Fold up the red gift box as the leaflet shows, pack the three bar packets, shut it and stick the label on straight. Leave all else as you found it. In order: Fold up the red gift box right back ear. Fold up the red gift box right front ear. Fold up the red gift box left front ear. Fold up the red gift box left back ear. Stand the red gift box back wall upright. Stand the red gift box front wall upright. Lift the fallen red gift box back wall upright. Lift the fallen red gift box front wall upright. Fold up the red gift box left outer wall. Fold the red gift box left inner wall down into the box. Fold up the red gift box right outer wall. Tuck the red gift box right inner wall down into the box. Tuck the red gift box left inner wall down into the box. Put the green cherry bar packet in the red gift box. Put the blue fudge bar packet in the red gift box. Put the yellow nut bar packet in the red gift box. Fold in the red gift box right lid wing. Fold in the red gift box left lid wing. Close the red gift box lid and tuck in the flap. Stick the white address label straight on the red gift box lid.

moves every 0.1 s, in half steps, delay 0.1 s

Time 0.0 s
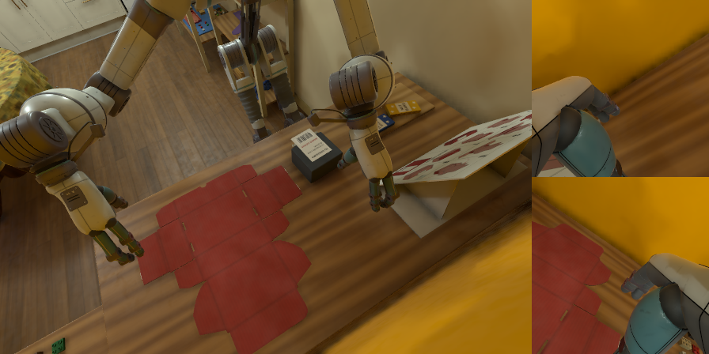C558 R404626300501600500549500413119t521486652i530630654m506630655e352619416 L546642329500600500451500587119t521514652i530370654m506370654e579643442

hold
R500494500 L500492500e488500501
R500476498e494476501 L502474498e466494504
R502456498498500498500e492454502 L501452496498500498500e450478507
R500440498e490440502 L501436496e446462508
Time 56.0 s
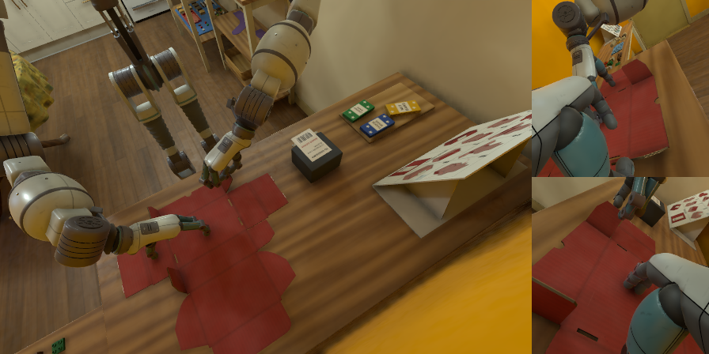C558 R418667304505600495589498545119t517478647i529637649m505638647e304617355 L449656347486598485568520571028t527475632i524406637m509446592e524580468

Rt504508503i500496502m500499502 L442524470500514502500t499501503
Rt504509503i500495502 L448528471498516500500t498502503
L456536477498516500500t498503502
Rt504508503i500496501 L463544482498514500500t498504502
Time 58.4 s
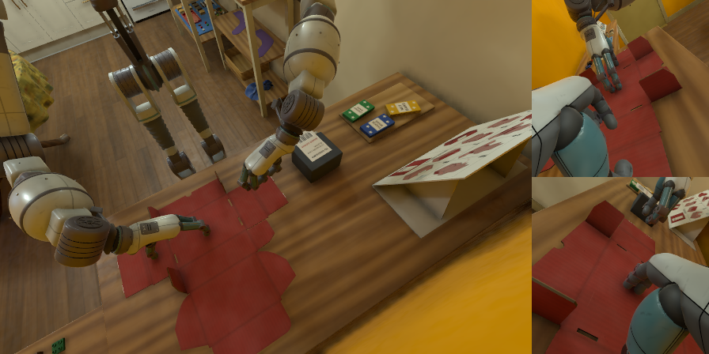C558 R418667304505600495589498545119t517478647i530637649m506638648e304617355 L483658344490599492576513563031t524477634i524406637m509446593e527575467

Rt504506502i500498501 L523582495503498497500
Rt504505502m500501501 L505566495
Ri500499500 L496538491
Rt504504502m500501501 L488522490
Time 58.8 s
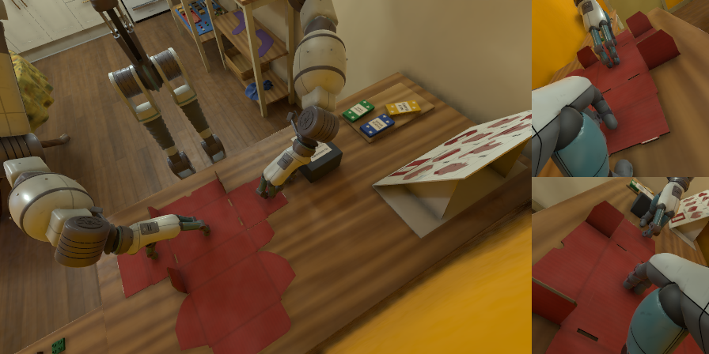C558 R418667304505600495589498545119t517478647i530637649m506638647e304617355 L491670343491599493576511564031t524477634i524406637m509446593e524580464

Ri500499500 L481520490
L479520488t500500502
Rt505506502i501498501 L477518489
L475518487
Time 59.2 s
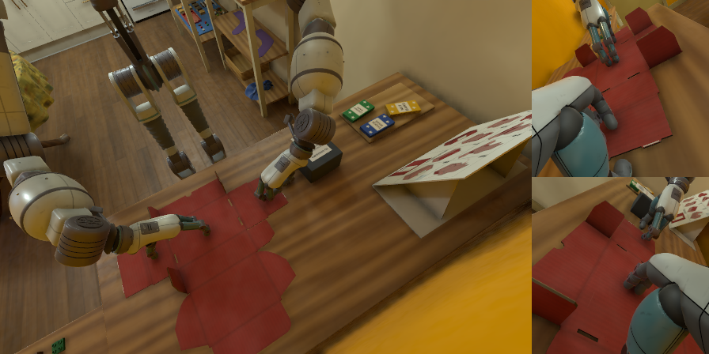C558 R418667304505600495589498545119t517478647i529636649m505637647e304617355 L489671342493600494576509565030t523477633i524407636m509446593e523580463

L479518488
Rt505506502 Lt501501502i500499500
Rt505507503i500497502m500500502 L493518495
Ri500496502 Lt501501503
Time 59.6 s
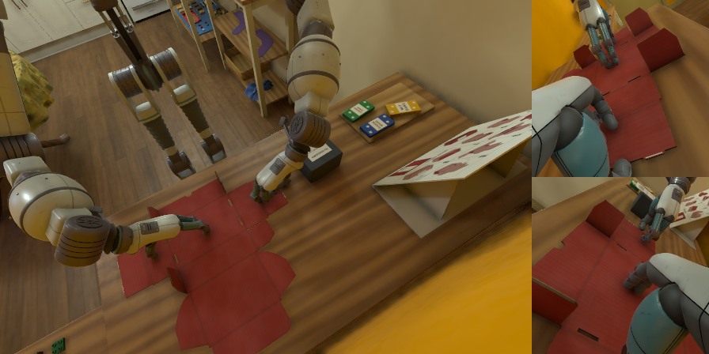C558 R418667304505600495589498545119t517478647i529637649m505638647e304617355 L487671340493600494576509565030t523476634i524407636m509446593e523581461

Rt505508503 Lt502501503
Rt505505502i501498500m501501501
Rt505504502i501500500 L494516499
Rt505503501m501502501 L492512502499498504500
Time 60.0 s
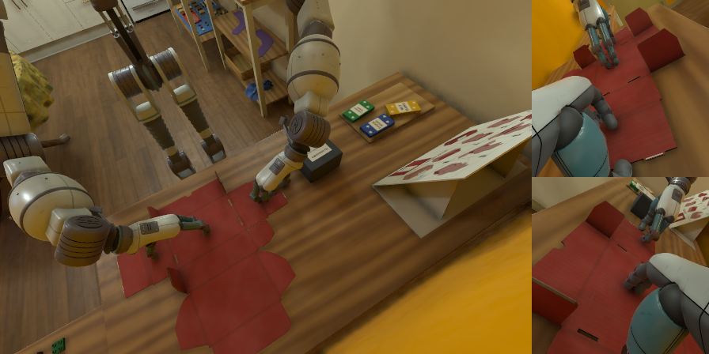C558 R418667304505600495589498545119t517478647i529637649m505638648e304617355 L486670340494600494576509565031t523477634i524406636m509446593e523581461

L493508504
L493506504499496504500t504501502
Rt504504502i500499500m500501501 L493502504498496502500e505494513
Rt504505502i500498500 L493498504498496502500t505500501
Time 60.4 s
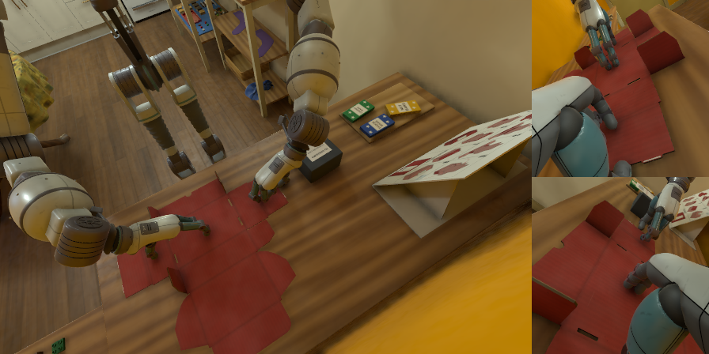C558 R418667304505600495589498545119t517478646i530637649m506638647e304618355 L486670341493600494575509566031t522478636i524406636m509446593e523581462

Rt504506502i500497501m500500501 L492492500497498505500
Rt504508503i500496502 L493484495495498507500t502498499
Rt504510504i500495502m500499502 L488476492493500508500
Rt504511504i500494502 L481470488494500510500t501497498
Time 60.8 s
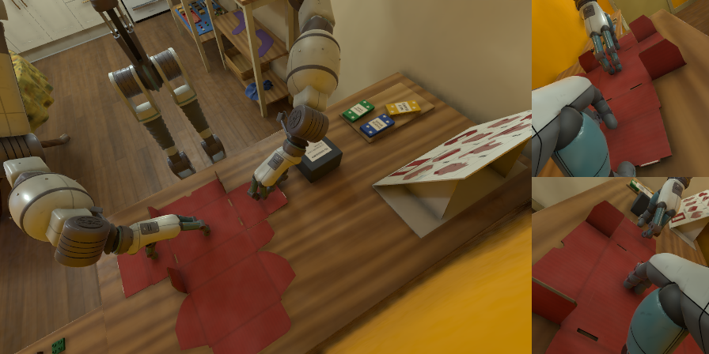C558 R418667304505600495589498545119t517478647i530637649m506638647e304618355 L485667342491599491574513567033t526480637i524406636m509446593e524580465

Rt504510504i500495502 L474464483494500510500t500496497
Rt504509503i500497501m500501501 L467462481494500510500t500495497
Rt504508503i500498501 L456466475495498507500t500493496
Rt504506503m500502501 L446476469e500498480
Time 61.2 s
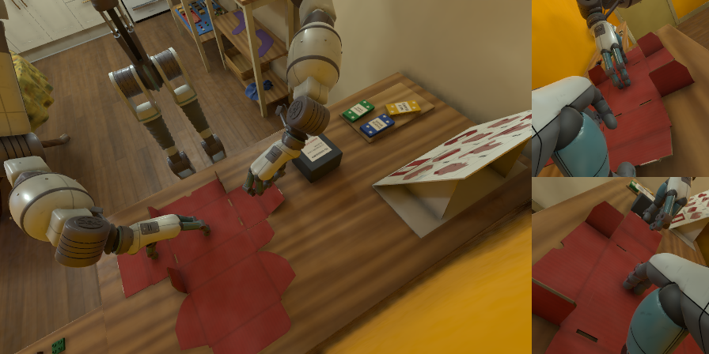C558 R419667304505600495589498545119t517477646i530636649m506637648e304618355 L482658340486598487573519565034t525480636i524406636m509446593e525578467

Rt504505502i500499500 L439488464t500494497e495502470
Ri501500500 L440502462e491510467
Rt505503501m501503501 L443514464t500500502e486518466
Ri501500500 L447524467t499502503e484520465
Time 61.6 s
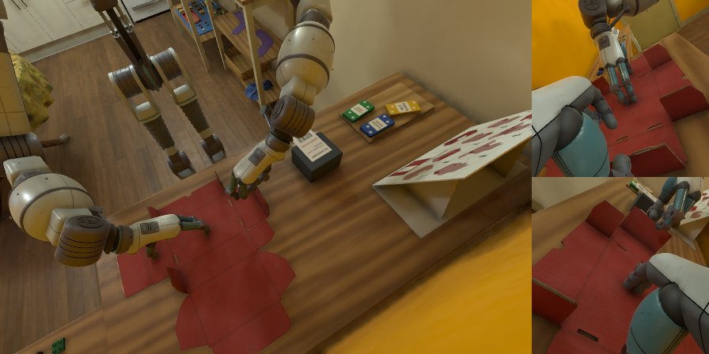C558 R418667304505600495589498545119t517478647i529637649m506638647e304617355 L471653334485598487572520566025t526472630i524406636m509446593e525577462

Rt505503501m500501501 L452534470t498504504
Rt504504502i500498501 L459542470t498506504
Rt504506502i500497501m500500501 L464550475t498508505
Rt504508503i500496502m500499502 L475552481t498510505
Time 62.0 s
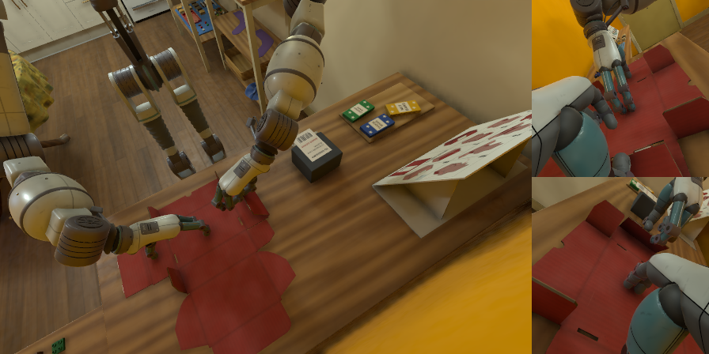C558 R418667304505600494589498545119t517478647i529637649m506638647e304617355 L461658328485598487572520566025t525472633i524406636m509446593e522581454

L485536487t499507503
L496512493
Rt504507503 L509482502
Rt504506502m500500501 L523460511t500501500
